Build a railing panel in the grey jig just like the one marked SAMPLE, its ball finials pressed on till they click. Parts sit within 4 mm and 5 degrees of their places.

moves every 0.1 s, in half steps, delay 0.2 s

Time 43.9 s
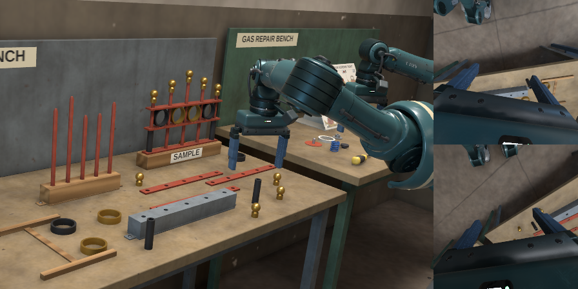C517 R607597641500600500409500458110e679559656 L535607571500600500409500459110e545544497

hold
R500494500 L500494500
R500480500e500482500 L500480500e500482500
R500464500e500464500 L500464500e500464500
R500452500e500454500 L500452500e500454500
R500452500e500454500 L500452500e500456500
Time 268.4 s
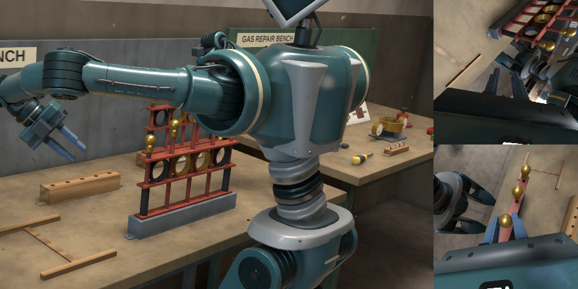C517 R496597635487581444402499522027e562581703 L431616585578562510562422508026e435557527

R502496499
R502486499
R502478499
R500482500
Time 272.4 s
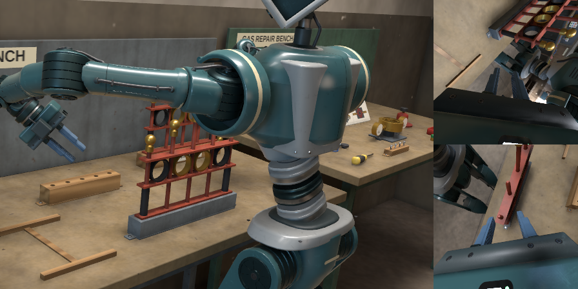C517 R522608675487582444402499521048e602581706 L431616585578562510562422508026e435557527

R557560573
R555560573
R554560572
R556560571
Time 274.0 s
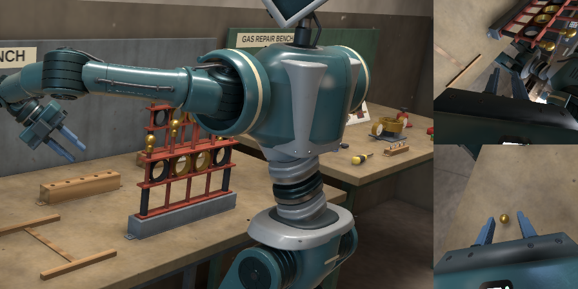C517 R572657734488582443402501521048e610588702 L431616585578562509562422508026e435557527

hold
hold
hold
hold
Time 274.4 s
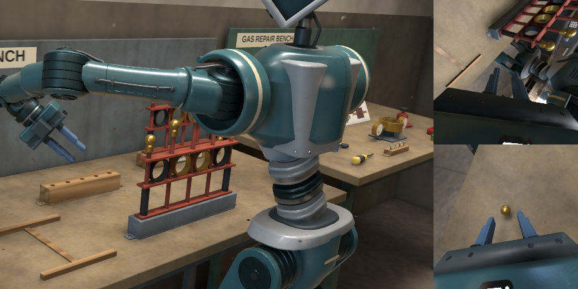C517 R573659736489582444402501521048e608588702 L431616585578562509562422508026e435557527

hold
R499516489501502502500
R498534477
R495542471
R493540472
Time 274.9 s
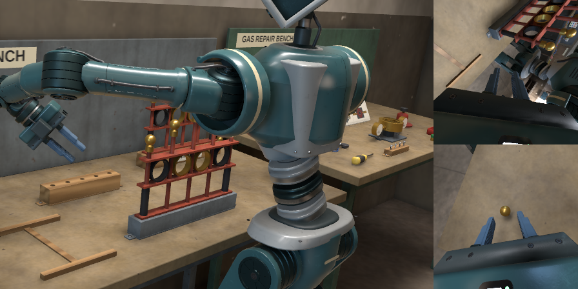C517 R573662734488582444402500522048e609589701 L431616585578562509562422508026e435557527

R495532476
R498524483
R498512492
R499504498
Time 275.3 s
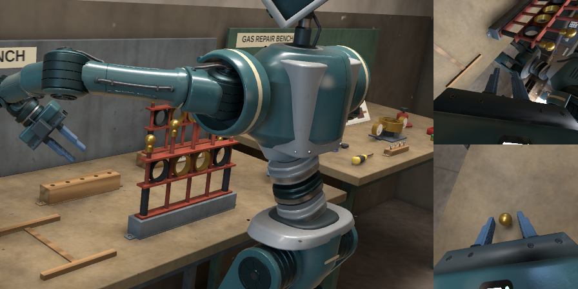C517 R572669729488582444402500522048e611592700 L431616585578562509562422508026e435557527

R500500500
hold
R500500500500500500460
R500500500500500500460
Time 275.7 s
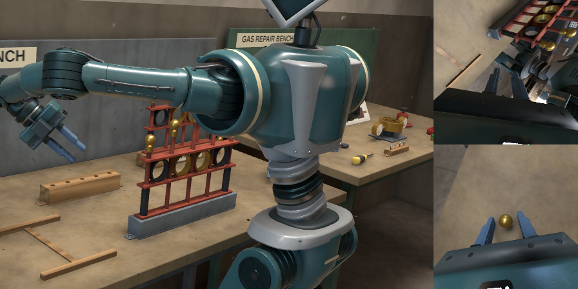C517 R571670728488582444402500522048e611592700 L431616585578562509562422508026e435557527

R500500500500500500460
R500500500500500500464
hold
hold
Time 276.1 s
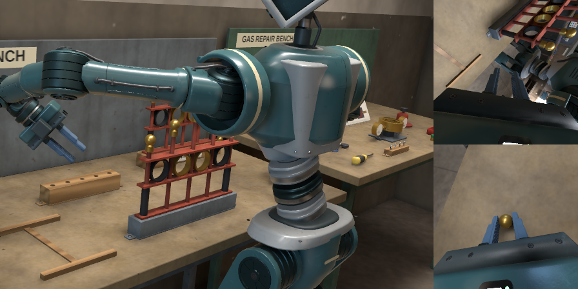C517 R571670728488582444402500522027e611592700 L431616585578562509562422508026e435557527

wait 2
R498472501
R493444499
R475426490
R456422477
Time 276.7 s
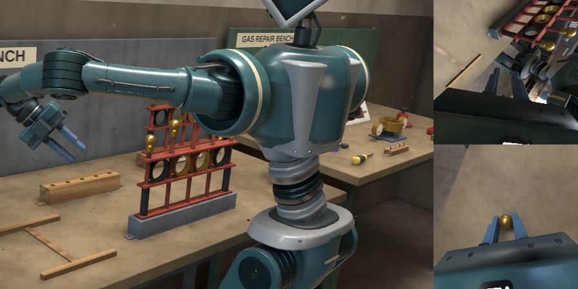C517 R571666729488582444402500522027e613589700 L431616586578562509562422508026e435557527

R443422465
R439424456
R439426447e507474505
R439428443
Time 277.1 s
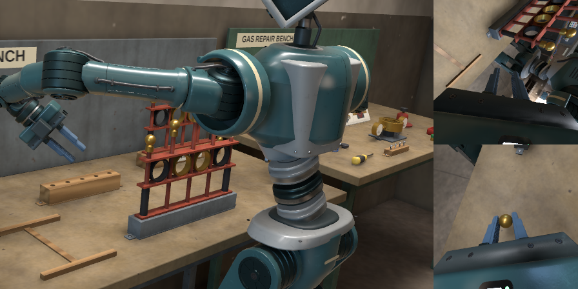C517 R561650723488583445402500522027e617583701 L431616585578562509562422508026e435557527

R442430439
R443432436
R445432436
R446432433
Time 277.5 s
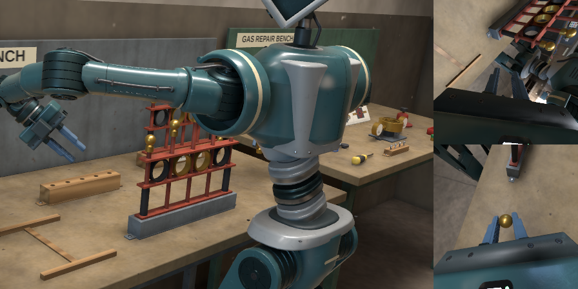C517 R548635711488583445402500522027e617580701 L431616585578562509562422508026e435557527

R448434429
R449436427
R451438426
R452440423
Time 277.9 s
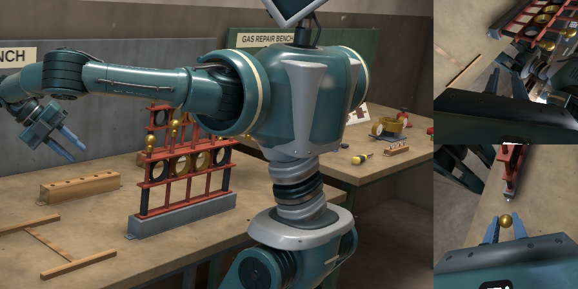C517 R536620697487582445402500522027e613579703 L431616585578562509562422508026e435557527

R455442420
R455446415
R456450412
R460456413e443498510
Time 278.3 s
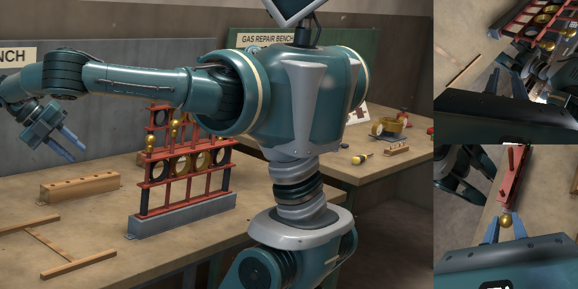C517 R525608680487582445403500522027e603580706 L431616585578562509562422508026e435557527

R466466419e444496507
R473474431
R484486457
R493494481
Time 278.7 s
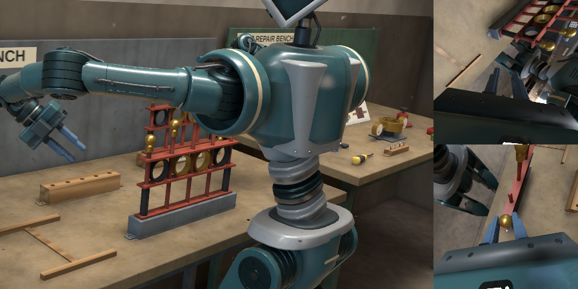C517 R516599662487582445402500522027e591580708 L431616585578562509562422508026e435557527

hold
hold
hold
hold
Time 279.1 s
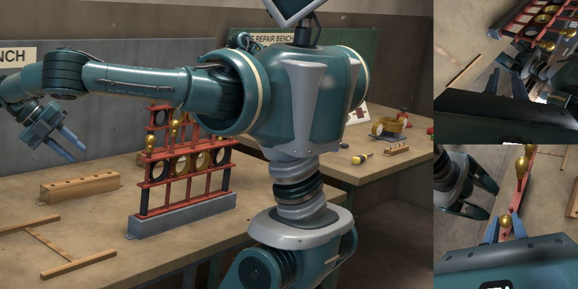C517 R515598658487582444403499522027e589580708 L431616585578562509562422508026e435557527

hold
R486500480
R475502461
R474508459
R481514474
R492520488
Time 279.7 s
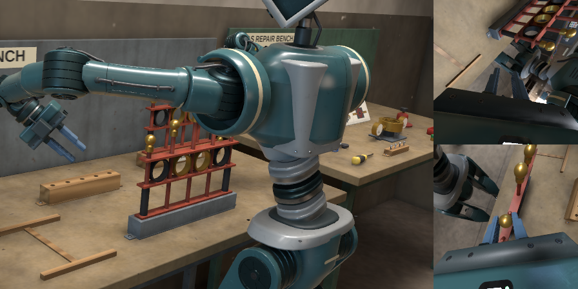C517 R511598653487582444402500522027e583582707 L431616585578562509562422508026e435557527

R498524496
R500522500
R500518500
R500514500
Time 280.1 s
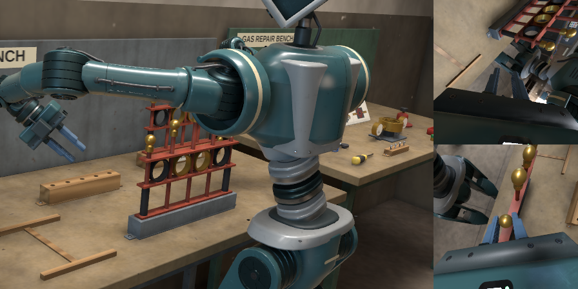C517 R510603650487582444403500522027e583584707 L431616585578562509562422508026e435557527

R501514502
R501514502
hold
hold
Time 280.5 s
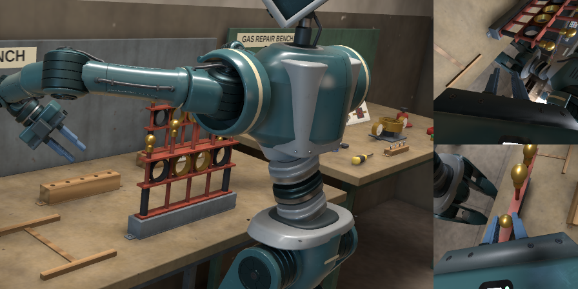C517 R509604650486581444403499522027e583585707 L431616585578562510562422508026e435557527

R502504499
R502494499
R500484500
R500478500
R500482500
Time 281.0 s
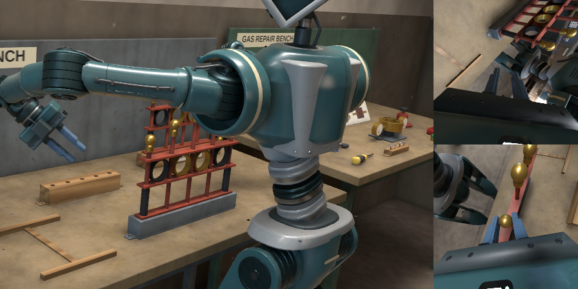C517 R509604650487582444403499522027e583584707 L431616586578562509562422508026e435557527

hold
R500494500
hold
hold
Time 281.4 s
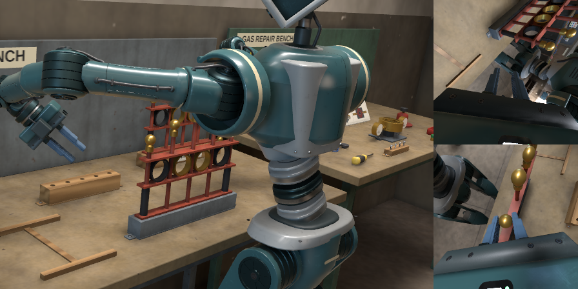C517 R509601650487582444403499522027e582583707 L431616585578562509562422508026e435557527

hold
hold
R500506500
R500512500
R501514502
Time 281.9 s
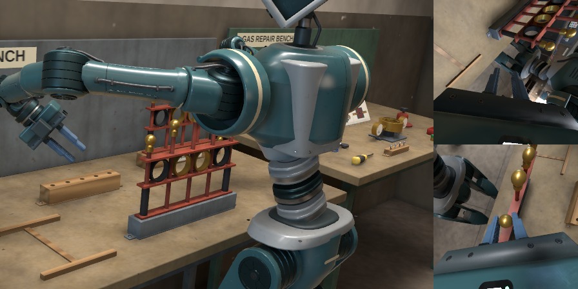C517 R509601650487582444403499522027e582583707 L431616585578562509562422508026e435557527

R501512502
R500508500
hold
hold
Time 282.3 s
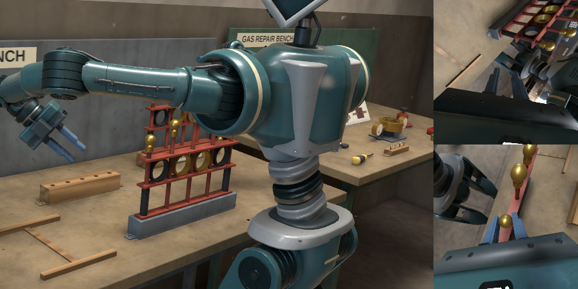C517 R509604650487582444403499522027e583584707 L431616585578562509562422508026e435557527

R502500499500500500521
hold
hold
hold
hold
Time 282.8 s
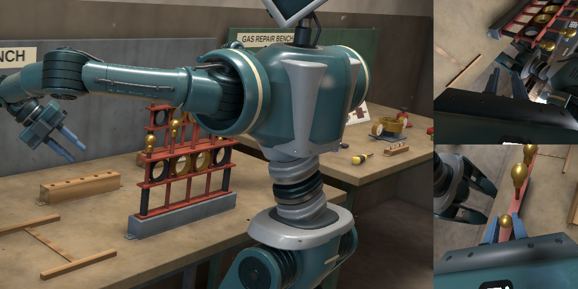C517 R510604650487582444403499522027e583584707 L431616585578562509562422508026e435557527

hold
hold
hold
R503476516
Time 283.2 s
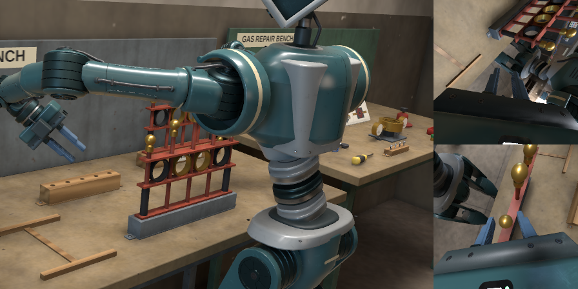C517 R510604650487582444403499522048e583584707 L431616585578562509562422508026e435557527

R507450532
R506432531
R503426516
R499428503
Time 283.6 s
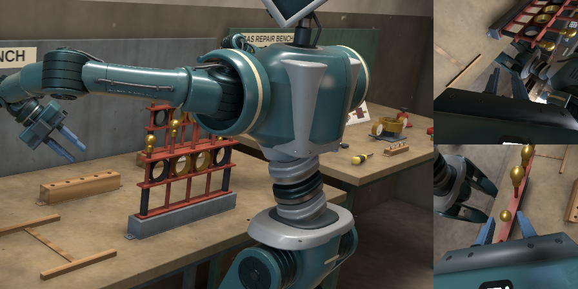C517 R511595655486582444403499522048e583580708 L431616585578562509562422508026e435557527

R498436496
R498460496
hold
hold
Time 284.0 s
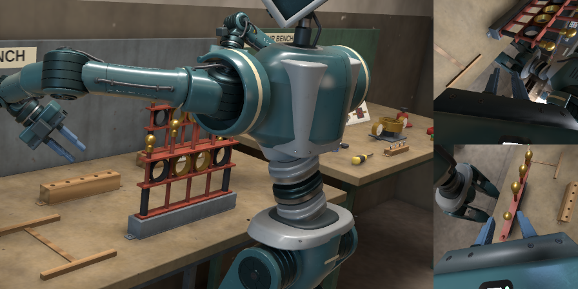C517 R510582655487582444403499522048e579574709 L431616585578562509562422508026e435557527

hold
B499498501
B498495503
B497490507
B495485510
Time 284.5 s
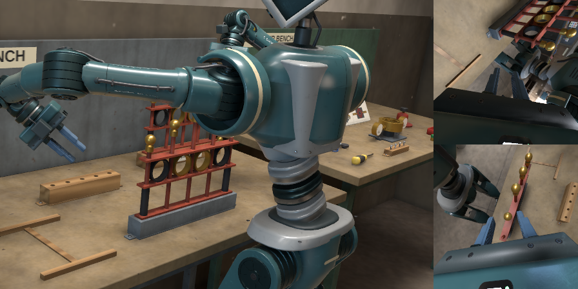C517 R511582655487582444402499522048e579574709 L431616585578562510562422508026e435557527

B494480513
B492476516
B491472519
B490469521
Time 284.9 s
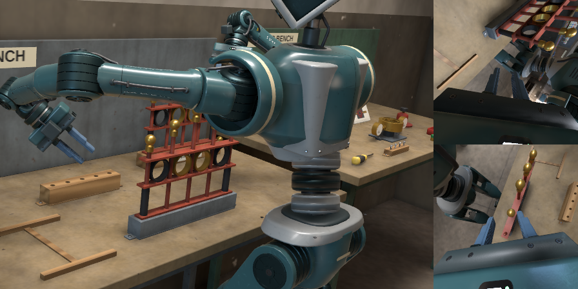C517 R515582658489582444402499518048e582574714 L439616585577562513561422511026e445557527

B490466523
B489464524
B489463525
B489462525
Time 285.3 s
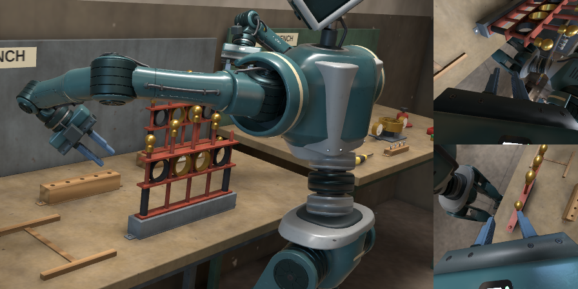C517 R523582663493582443401499512048e586574723 L451616585576562518560422515026e462557527

B489463524
B489464524
B489466523
B490468521
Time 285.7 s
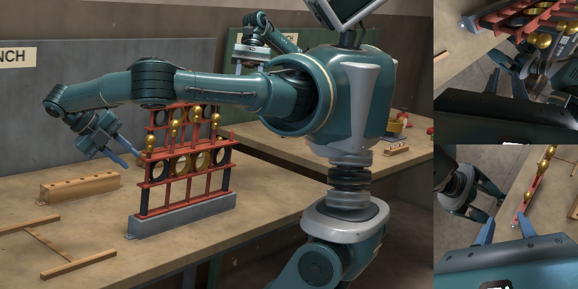C517 R532582669497582443400499504048e589574734 L466616586575562523559422519026e480557529

B491472519
R500500500 B492475516
B494480514
B495485511
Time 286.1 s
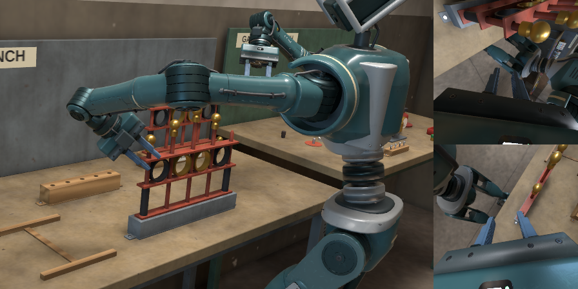C517 R538582674500582442400499498048e592574742 L477616587573562528558422523026e495557531

B497490507
B498494503
hold
hold
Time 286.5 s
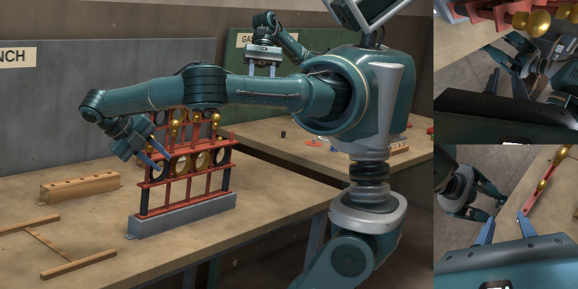C517 R540582676502582442400499496048e593574745 L481616588572562529557422524026e500557532

hold
hold
hold
R500502500 L500502500
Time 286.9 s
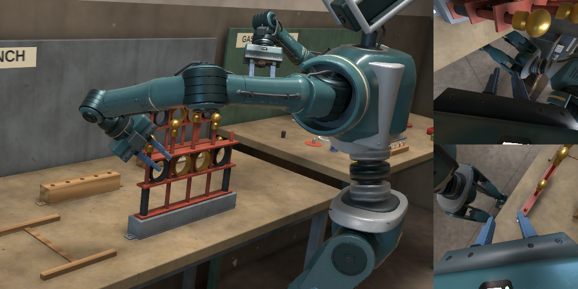C517 R540582676502582442400499496048e593574745 L481616588572562529557422524026e500557532

R500510500e500510500 L500510500e500510500
R500524500e500524500 L500524500e500524500
R500538500e500538500 L500538500e500538500
R500548500e503546501 L500548500e498544501
R500552500e503548501 L500552500e498546501
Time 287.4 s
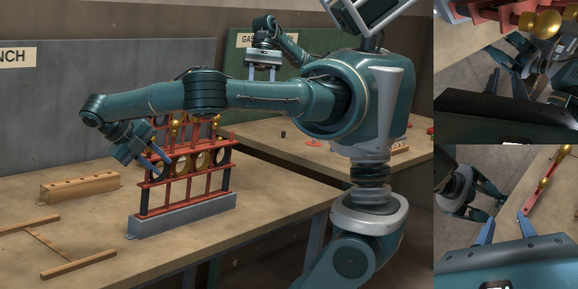C517 R540587676502582443400499496048e593579745 L481621588572562529557422524026e500562533

R500548500e503546501 L500548500e500546500
R500546500e500544500 L500546500e500544500
R500544500e500544500 L500544500e500544500
R500544500e500544500 L500544500e500544500
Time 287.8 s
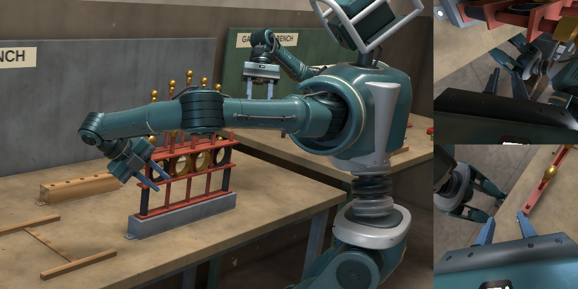C517 R540598676502582442400499496048e593589746 L481631588572562529557422524026e500572533

R500542500e500542500 L500542500e500544500
R500540500e500542500 L500540500e502542499
R500532500e497538499 L500532500e501538497
R500518500e496526500 L500520500e503528496
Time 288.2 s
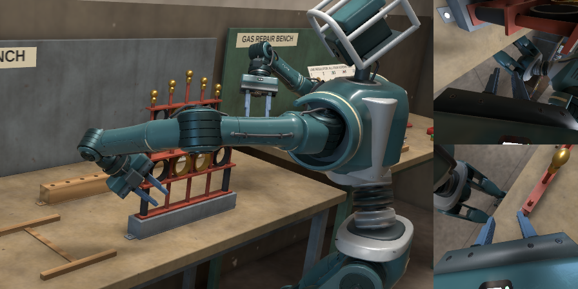C517 R541607676502582443400499496048e593599746 L481641588573562529557422524026e500581533

hold
hold
R500500500 L500498500
hold
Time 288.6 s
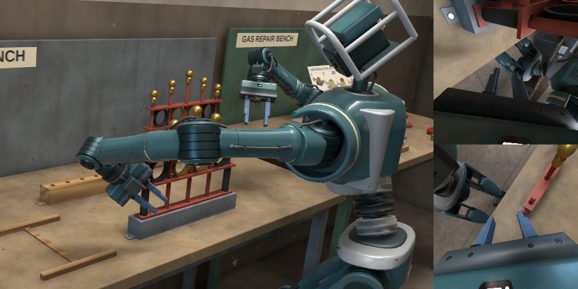C517 R540609676502582443400499496048e593602745 L481643588573562529557422524026e500585532

hold
R491510533500512500500 L473502495502502513500
R482518569499526503500 L444504489501506526500
R472518593497540504500 L425506487500508538500
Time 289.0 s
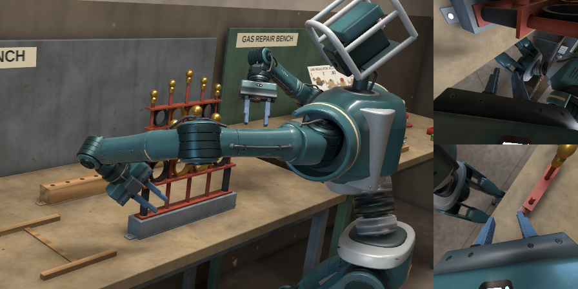C517 R540610678500582443400499499048e595602746 L479643587571565529560424523026e500584533

R465516603497550504500 L415506485502510546500
R463514602499556503500 L405502481504512549500
R464514601499558503500 L399496480504510549500
R466514601500558504500 L398490478502510546500e494482516
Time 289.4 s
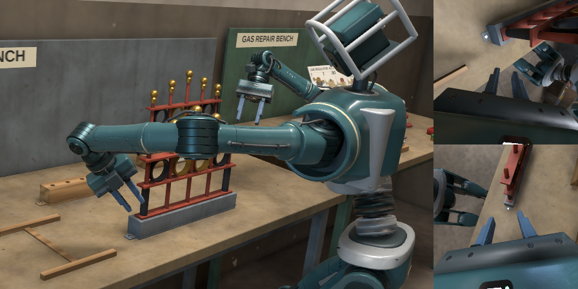C517 R534614700478581445406498533048e610602750 L461644584549583527582446517026e499582535

R469516601498556505500 L397484474501510544500
R470516603498556505500 L399480469502510546500
R471518602499558503500 L406480465503508547500
R477520604499558503500 L425484467503508543500
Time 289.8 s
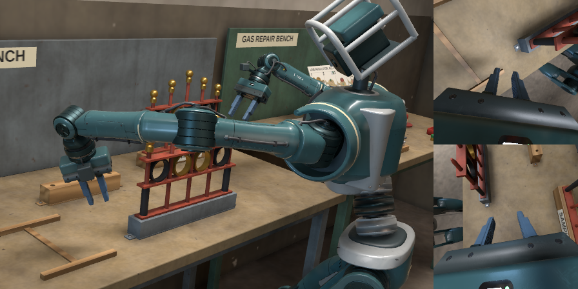C517 R527617722455579458428496569048e622601750 L439641579521594527597476510026e498580539

R480524607498556505500 L446490475501508535500
R484528610498556505500 L471496485501504520500
R487532613499556503500 L489498496
R492536613499554503500
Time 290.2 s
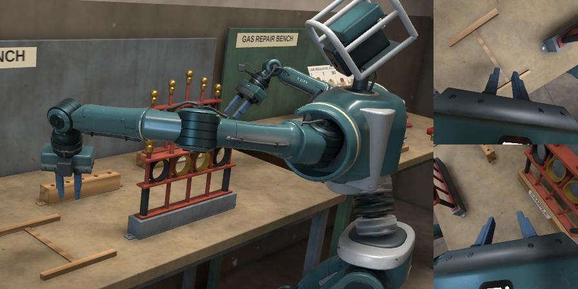C517 R524622745440577480463495593048e629601750 L427638574499596528600500505026e499579536

R496540613500552504500
R502546610500550504500 L500500500
R505548607499548503500
R508552605499546503500
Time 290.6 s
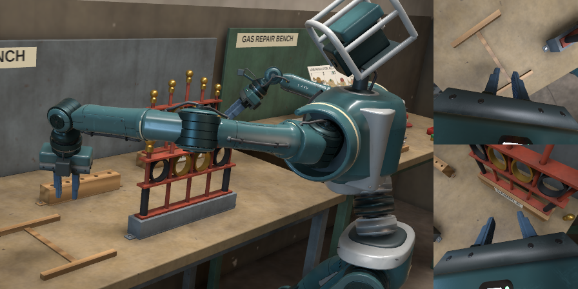C517 R523631769435576504501496600048e631601750 L427638574498596528600500505026e499579536

R509556602499544503500
R510560599499542503500
R510560599499540503500e479514499
R507562599499540503500
